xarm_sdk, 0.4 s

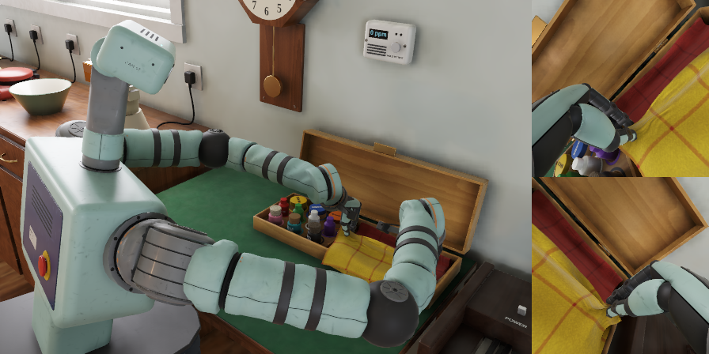R 685 -252 78, 9 3 -100, 96 26 10, 0, tips 11 32 106, 19 41 105, 3 42 107. L 632 -60 78, 9 3 -100, -96 -26 -10, 0, tips 14 -29 104, 18 -40 105, 3 -38 105. Base. Camera -118 -790 733, 51 74 -45, 82 -57 0
right.set_servo_cartesian([684.5, -251.9, 78.5, 174.5, -0.1, 105.1])
right.set_gripper_position(0)
right.move_thumb(10.7, 32.4, 106.0)
right.move_index(18.8, 40.9, 105.1)
right.move_middle(2.8, 41.7, 107.0)
left.set_servo_cartesian([632.3, -59.5, 77.9, -174.5, 0.1, -74.8])
left.set_gripper_position(0)
left.move_thumb(13.7, -28.8, 104.3)
left.move_index(18.5, -40.3, 104.9)
left.move_middle(3.2, -37.7, 105.4)
base.move(0.0, 0.0, 0.0)

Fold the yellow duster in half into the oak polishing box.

right.set_servo_cartesian([711.0, -245.2, 65.2, 172.9, 0.0, 105.1])
right.move_thumb(17.2, 72.5, 85.4)
right.move_index(13.7, 17.0, 90.8)
right.move_middle(4.9, 27.3, 98.6)
left.set_servo_cartesian([659.2, -52.9, 65.3, -172.8, 0.0, -74.7])
left.move_thumb(17.1, -61.7, 87.2)
left.move_index(13.6, -17.3, 91.6)
left.move_middle(5.1, -26.3, 98.1)
base.move(0.0, -0.1, 0.0)
